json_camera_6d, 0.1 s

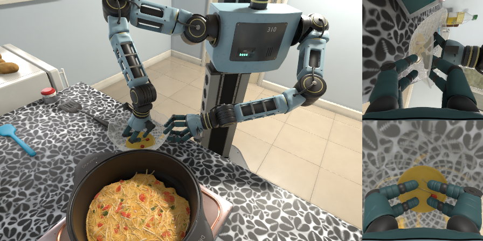R -171 68 871, -21 70 69, 60 -46 65, 14, tips 19 -15 109, 19 15 109, -19 15 109, -19 -14 109. L -46 42 833, -93 26 24, -36 -73 -58, 16, tips 19 15 131, 19 -17 131, -19 -17 131, -19 17 131. Camera 635, 4 -77 -63
{"right": {"position": [-0.171, 0.068, 0.871], "rotation": [-0.771, -0.550, 0.319, 0.600, -0.462, 0.653], "gripper": 0.014, "thumb": [0.019, -0.015, 0.109], "index": [0.019, 0.015, 0.109], "middle": [-0.019, 0.015, 0.109], "ring": [-0.019, -0.014, 0.109]}, "left": {"position": [-0.046, 0.042, 0.833], "rotation": [-0.024, 0.631, -0.775, -0.357, -0.730, -0.583], "gripper": 0.016, "thumb": [0.019, 0.015, 0.131], "index": [0.019, -0.017, 0.131], "middle": [-0.019, -0.017, 0.131], "ring": [-0.019, 0.017, 0.131]}}

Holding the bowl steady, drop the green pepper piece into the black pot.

{"right": {"position": [-0.181, 0.068, 0.869], "rotation": [-0.822, -0.529, 0.209, 0.505, -0.507, 0.698], "gripper": 0.014, "thumb": [0.019, -0.015, 0.109], "index": [0.019, 0.015, 0.109], "middle": [-0.019, 0.015, 0.109], "ring": [-0.019, -0.015, 0.109]}, "left": {"position": [-0.046, 0.042, 0.833], "rotation": [-0.024, 0.631, -0.775, -0.358, -0.730, -0.583], "gripper": 0.010, "thumb": [0.019, 0.014, 0.131], "index": [0.019, -0.012, 0.131], "middle": [-0.019, -0.012, 0.131], "ring": [-0.019, 0.012, 0.131]}}
